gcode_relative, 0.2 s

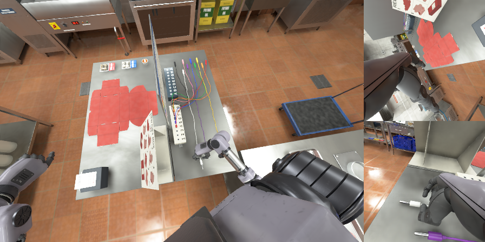R 184 -164 20, -38 20 -90, 58 82 -6, 8, tips 15 30 108, 22 63 109, 5 43 74, -11 40 66, -27 38 59. L 546 431 353, 76 41 -49, -28 90 33, 71, tips 15 12 123, 26 -104 124, 5 -44 74, -11 -40 66, -27 -37 59. Base. Head -34 69. Camera 206 -32 843, 30 -20 -93, -57 -82 0

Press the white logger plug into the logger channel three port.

T1 G91 G1 X-9.2 Y3.1 Z-13.0 A0.0 B0.1 C-0.3 S8.0
T2 G91 G1 X0.0 Y0.0 Z0.0 A0.0 B0.0 C0.0 S71.7
